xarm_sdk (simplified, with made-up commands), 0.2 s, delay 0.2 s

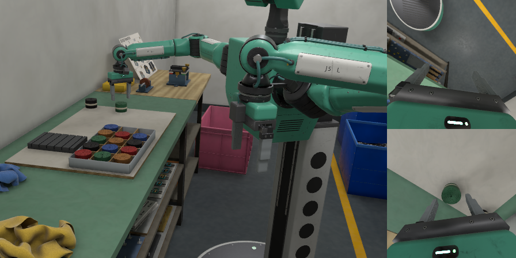R 445 -695 81, -1 0 -100, 95 32 -1, 70. L 356 465 268, 0 0 -100, 0 100 0, 110. Base. Camera 726 1153 594, -32 -89 -34, -95 32 5
right.set_servo_cartesian([445.3, -694.7, 81.0, -179.7, -0.1, 108.5])
right.set_gripper_position(541)
left.set_servo_cartesian([356.3, 465.3, 268.5, -180.0, -0.1, -180.0])
left.set_gripper_position(850)
base.move(0.0, 0.0, 0.0)

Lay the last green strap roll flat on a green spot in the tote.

right.set_servo_cartesian([445.6, -693.9, 59.8, -180.0, 0.1, 108.5])
left.set_servo_cartesian([356.3, 465.4, 268.4, -179.9, -0.1, -180.0])
base.move(-0.1, -0.1, 0.0)
